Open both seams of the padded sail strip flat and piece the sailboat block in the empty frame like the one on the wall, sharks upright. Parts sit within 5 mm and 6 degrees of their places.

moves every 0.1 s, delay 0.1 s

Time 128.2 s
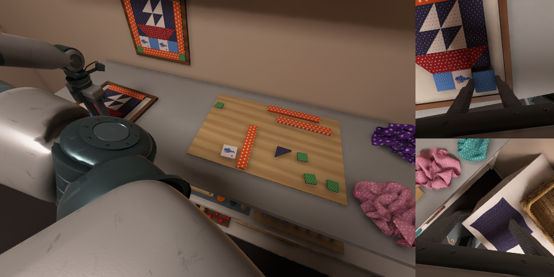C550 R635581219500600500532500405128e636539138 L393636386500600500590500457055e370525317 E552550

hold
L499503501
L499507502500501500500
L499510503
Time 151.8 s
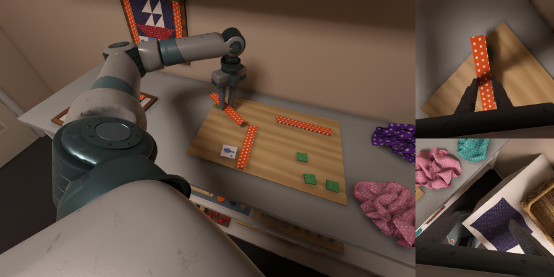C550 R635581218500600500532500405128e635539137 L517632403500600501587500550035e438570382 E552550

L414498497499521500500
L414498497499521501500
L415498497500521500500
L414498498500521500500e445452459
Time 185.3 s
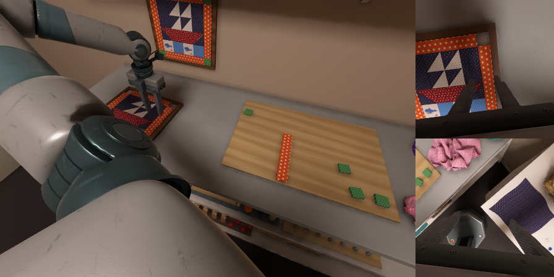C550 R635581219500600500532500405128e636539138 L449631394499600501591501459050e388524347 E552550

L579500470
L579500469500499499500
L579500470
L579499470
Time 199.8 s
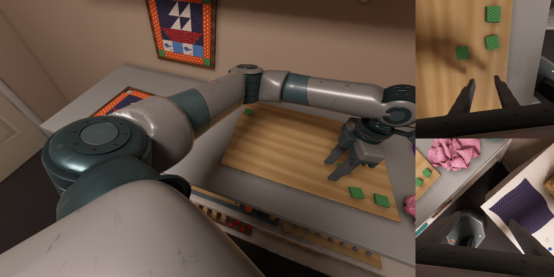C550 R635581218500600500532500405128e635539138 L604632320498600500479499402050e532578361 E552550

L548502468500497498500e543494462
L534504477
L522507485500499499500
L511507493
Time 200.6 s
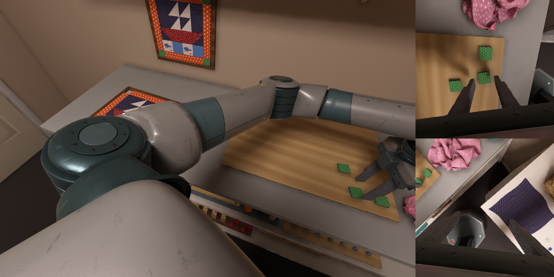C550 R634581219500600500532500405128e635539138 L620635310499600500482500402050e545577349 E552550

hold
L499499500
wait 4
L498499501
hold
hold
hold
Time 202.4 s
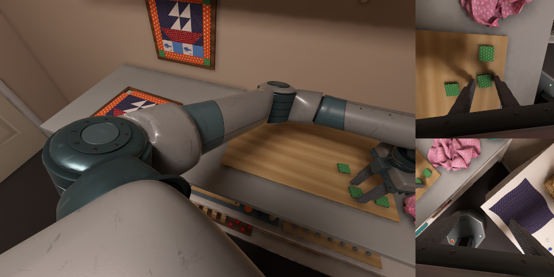C550 R635581219500600500532500405128e635539138 L620642310499600500483500401050e544581348 E552550

hold
hold
L498499500500500500480
hold
hold
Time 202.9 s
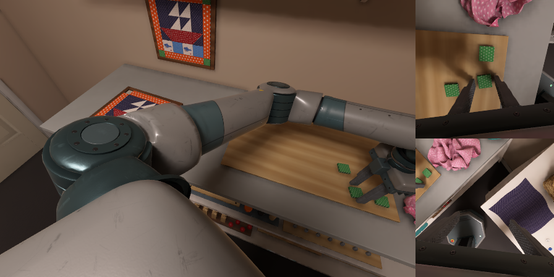C550 R635581219500600500532500405128e635539138 L620642310499600500483500401037e544581348 E552550

hold
hold
L499499500500500499492
hold
hold
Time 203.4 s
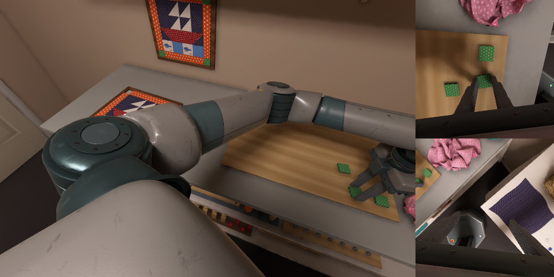C550 R635581219500600500532500405128e635539138 L620642310500600500483500401035e544581349 E552550

hold
L498490502
L495481505
L483474517
L469474530500501500500
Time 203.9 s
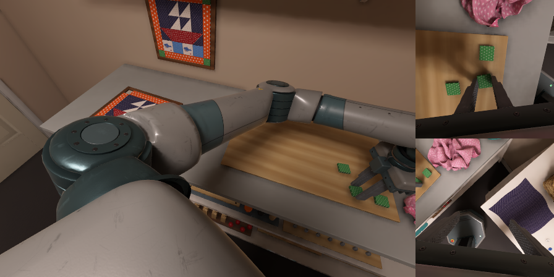C550 R634581219500600500532500405128e634539138 L619639311500600500483500401035e543579351 E552550

L454479545500502501500
L444485553500503501500e449494545
L438493556500503501500e440496546
L434496555500503501500e433497544
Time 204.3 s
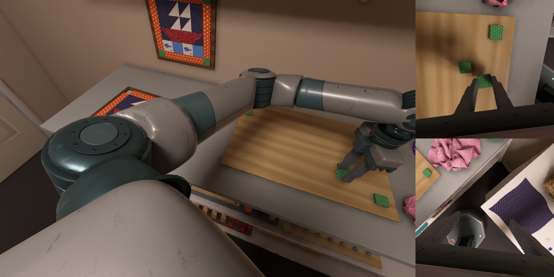C550 R634581219500600500532500405128e635539138 L606633324500600500481500402035e531578362 E552550

L432498552500503501500
L430499550500503501500
L428500546500503501500
L426499544499503501500
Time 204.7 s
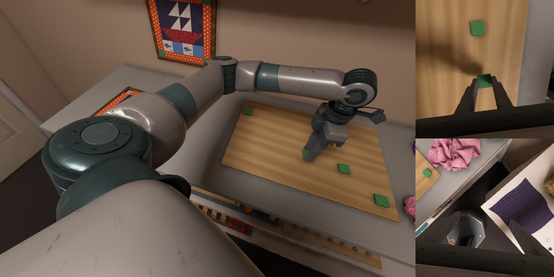C550 R635581218500600500532500405128e635539137 L581632344500600500478500403035e500577379 E552550

L424499541500503501500
L422499537500503501500
L421499533500503501500
L420499529500503500500
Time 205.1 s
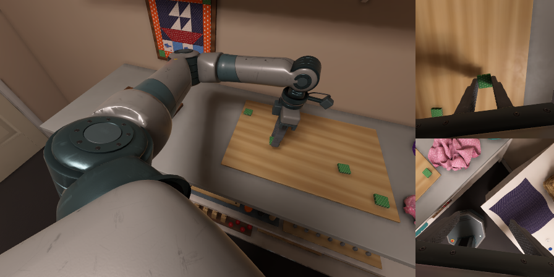C550 R635581218500600500532500405128e635539137 L558632357500600500474500403035e479575384 E552550

L418499525500503500500e411480498
L417499521500503501500
L417498517500503501500
L417499513499503501500
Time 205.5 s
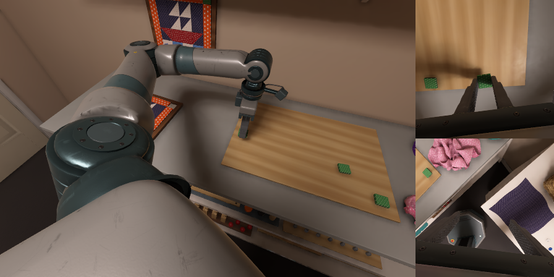C550 R635581218500600500532500405128e635539137 L531632366500600501471501404035e448569384 E552550

L417499509499503500500
L417498505500503500500
L418498500500503501500
L420498497500503501500
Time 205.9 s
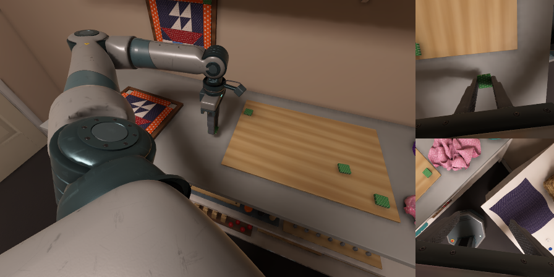C550 R635581219500600500532500405128e635539137 L502632371500600500467500406035e417558375 E552550

L422499494500503501500
L423499491500503500500e440457443
L424498488500503500500e446458439
L425498486500503500500e452460436
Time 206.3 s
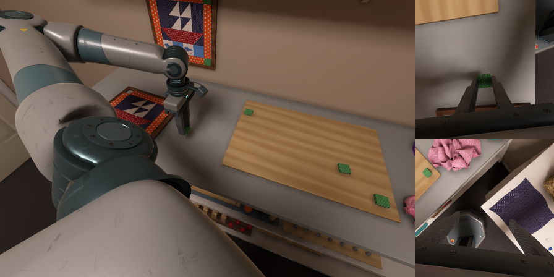C550 R635581219500600500532500405128e636539138 L471631369500600500463500407035e388539352 E552550

L426498483500503500500e458461433
L427500481500503500500e466464433
L433502481500503501500e472470438
L442504483500503501500e480477448
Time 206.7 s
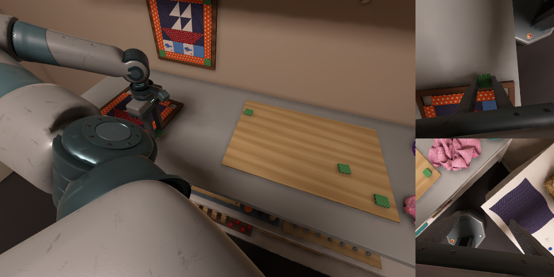C550 R635581219500600500532500405128e636539138 L449631364500600500460500408035e377529334 E552550

L458508487
L472510491500502500500
L486510495
L494507497
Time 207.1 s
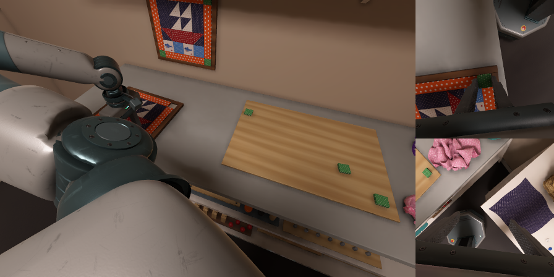C550 R635581219500600500532500405128e636539138 L433634360500600500457500409035e372523320 E552550

L498504498
L499502499
hold
hold
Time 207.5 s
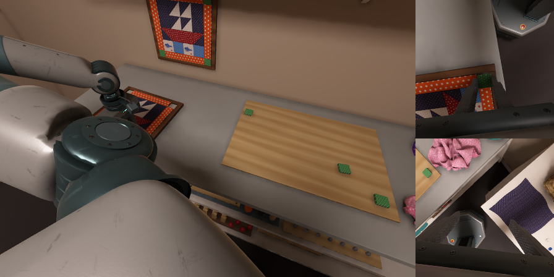C550 R635581219500600500532500405128e636539138 L431636359500600500457500410035e372523319 E552550

hold
hold
L500500499
L501500499
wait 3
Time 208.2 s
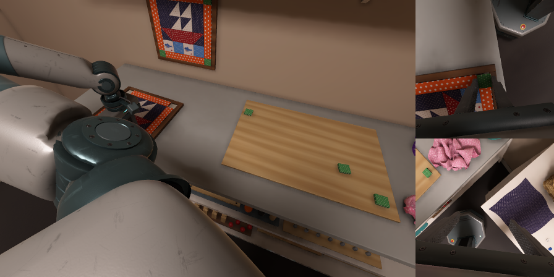C550 R635581219500600500532500405128e636539138 L431636359500600500457500410035e372523320 E552550

L499504499
L499508500
L499510501
L499509503
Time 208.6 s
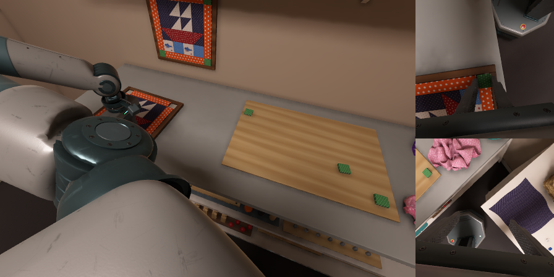C550 R635581219500600500532500405128e636539138 L431638359500600500457500410035e372524320 E552550

L498507504
L498505503
L498504502
L499503500
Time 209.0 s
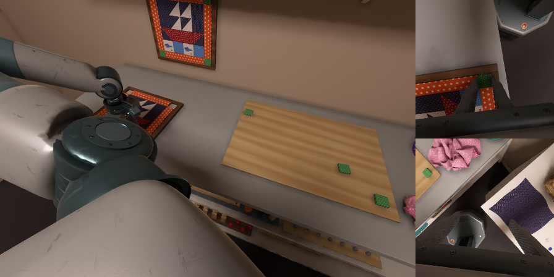C550 R635581219500600500532500405128e636539138 L431641361500600500457500410035e373525323 E552550

L500502499
L500501499500500500510
L500500499500500500509
hold
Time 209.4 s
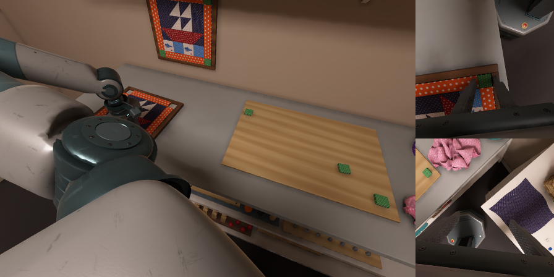C550 R635581219500600500532500405128e636539138 L431642361500600500457500410045e373525323 E552550

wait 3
L501491499e499500496
L505482501e499498495
L520476506e503501507
L536475511500499500500e509508524
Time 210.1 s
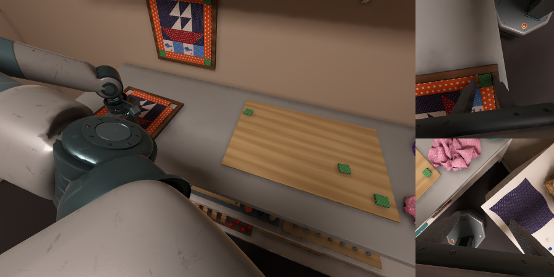C550 R635580219500600500532500405128e636539138 L432638361499600500457500410044e373525322 E552550

L554480516e517517544
L564486518500498500506e526526557
L570493518500498500500e534532565
L571496516500497500500e539537565
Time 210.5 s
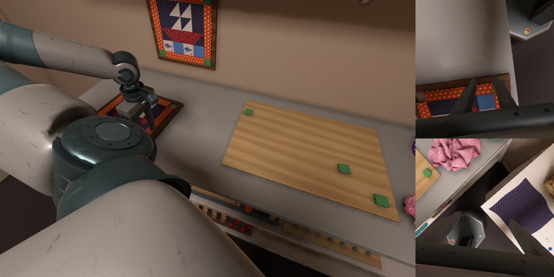C550 R636581219500600500532500405128e636539138 L451632366499600500458500409050e380532340 E552550

L572498514
L573499511500497499500
L574500509
L575500507500497500500
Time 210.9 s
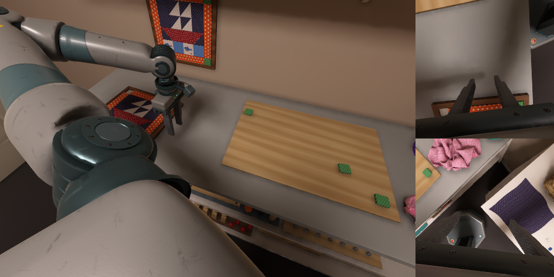C550 R635580219500600500532500405128e636539138 L476631371499600500461499408050e397546361 E552550

L577500505
L578499503501498500500
L579499500501498499500e579535538
L580499496501498499500
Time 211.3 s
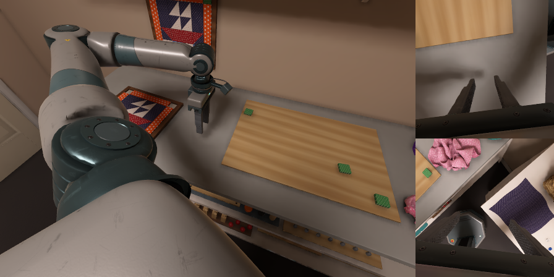C550 R635580219500600500532500405128e636539138 L499631373499600499463499407050e415558374 E552550

L581499493501497499500
L581500490
L580500487500498500500
L579500485500498500500
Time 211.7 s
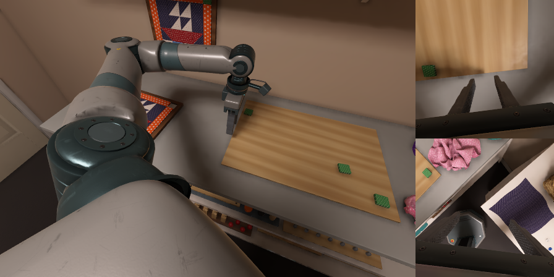C550 R635581219500600500532500405128e635539137 L527632371499600500466500406050e444568384 E552550

L578499482500497499500
L578499479501497499500
L577499475e583508491
L576499473501498499500e582505486
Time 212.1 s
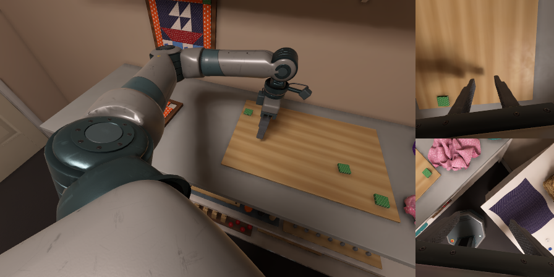C550 R635581218500600500532500405128e635539137 L558632365499600499470499405050e480575384 E552550

L575500470501498499500e580503481
L574499468500497499500
L573500465
L571499464500498499500
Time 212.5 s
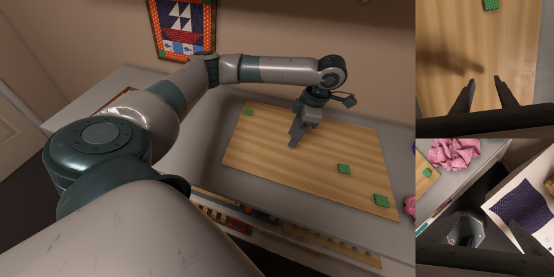C550 R635581218500600500532500405128e635539137 L584632354498600500472499404050e507576377 E552550

L569500462501498499500
L565500461501497499500
L558500464
L548501469500498498500
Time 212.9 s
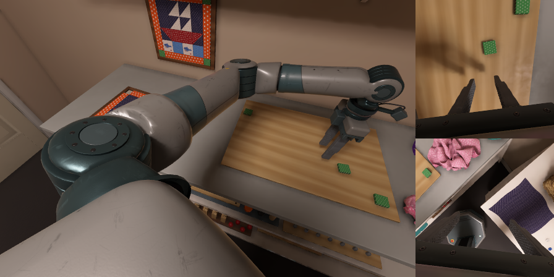C550 R635581218500600500532500405128e635539137 L606632343498600500475499403050e526576367 E552550

L534504477500498498500
L521507485e521499482
L510507492
L504505497
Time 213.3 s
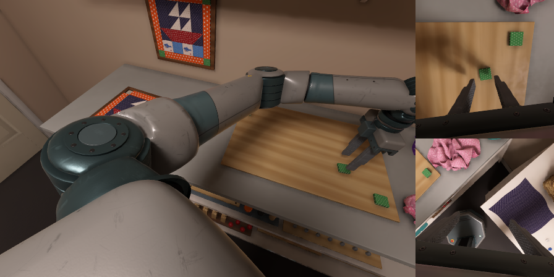C550 R634581219500600500532500405128e634539138 L620634333499600500477500403050e539575356 E552550

L500503499
L499502500
L498501500500500500500
hold
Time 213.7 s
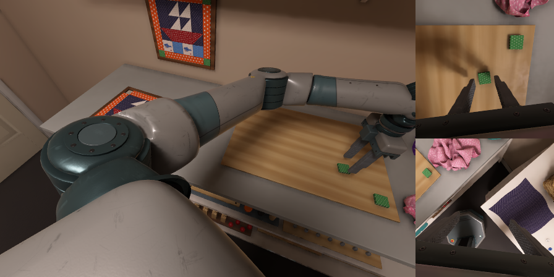C550 R635581219500600500532500405128e635539138 L621635332500600500477500403050e539575356 E552550

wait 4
L498499501
hold
hold
hold
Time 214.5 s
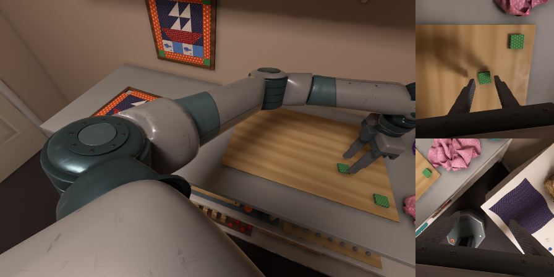C550 R635581219500600500532500405128e635539138 L621636333499600500477500403050e539575356 E552550

L498505500
L499512500
L499516500500501500500
L499514500
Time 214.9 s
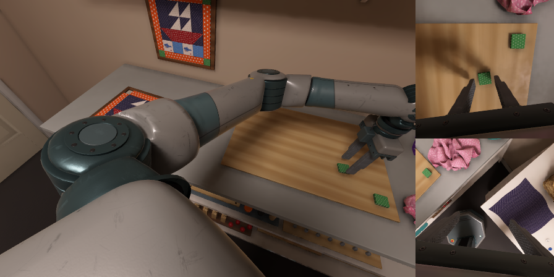C550 R635581219500600500532500405128e635539138 L621638333499600500477500403050e539576356 E552550

L498510500
L498506500
L499503500
L499502500
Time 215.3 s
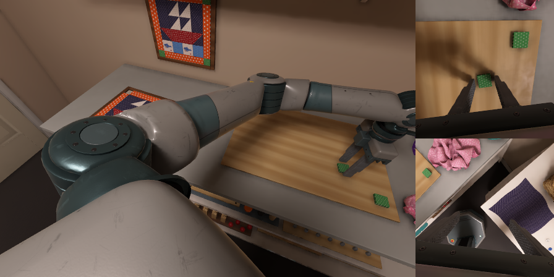C550 R635581219500600500532500405128e635539138 L621642333499600500476500403050e539579355 E552550

hold
hold
L499499500500500500480
hold
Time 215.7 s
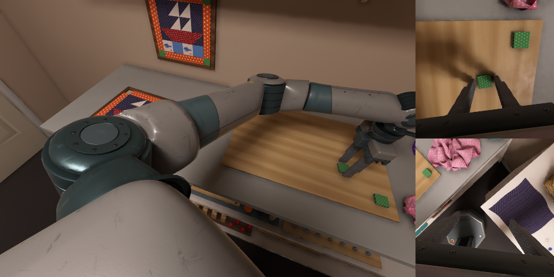C550 R635581219500600500532500405128e634539138 L621643333499600500476500403050e539579355 E552550

hold
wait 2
L498499501500500499492
hold
hold
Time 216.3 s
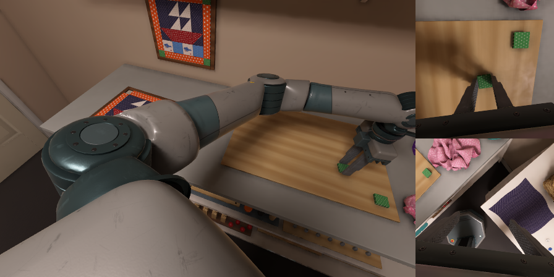C550 R635581219500600500532500405128e634539138 L621643333499600500476500403035e539579355 E552550

hold
L499499499
hold
hold
hold
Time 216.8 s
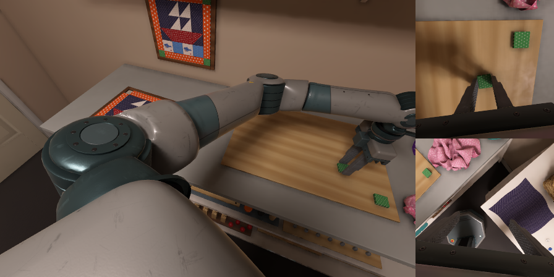C550 R635581219500600500532500405128e635539138 L621643333500600500476500403035e538579355 E552550

L499499500
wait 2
L498490500
L494481502
L480474510
L462474520
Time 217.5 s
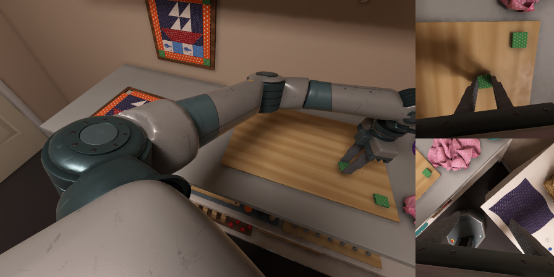C550 R635581219500600500532500405128e634539138 L620639333500600500476500403035e538578356 E552550

L444479530500501501500
L432485536499502501500
L426492539499503501500e434499541
L424496540499503501500e429498538
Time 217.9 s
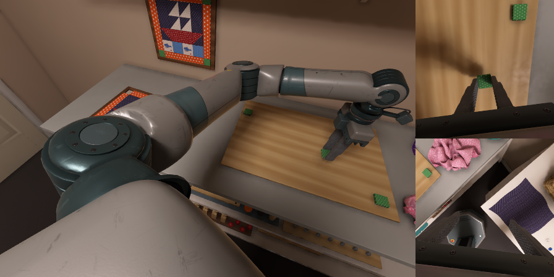C550 R634581219500600500532500405128e635539137 L602632343500600500475500403035e524577367 E552550

L423498539500503501500e427497533
L423499539500503501500e425497528
L423500539
L424500540499503501500
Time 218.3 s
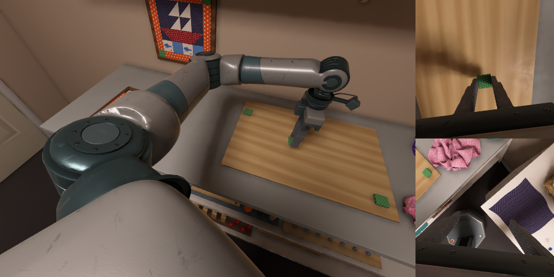C550 R635581218500600500532500405128e635539137 L576632357500600501471501404035e498576380 E552550

L424500540
L424499539500503501500
L424498539500503501500
L425499539
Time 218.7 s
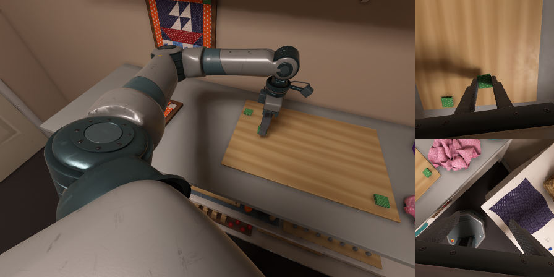C550 R635581218500600500532500405128e635539137 L547632372500600500468500405035e463572386 E552550

L425499539500503500500
L425499539
L425499539500503500500
L425498539
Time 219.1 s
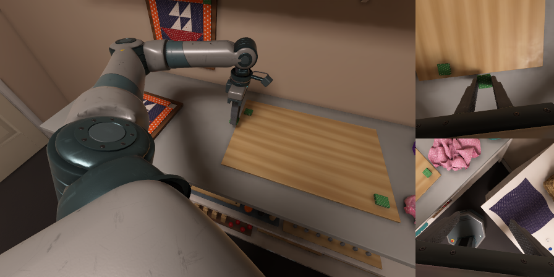C550 R635580219500600500532500405128e635539137 L521632386500600500465500406035e436566382 E552550

L425498539500503501500
L425498539
L426499539501503501500
L426499539501502500500
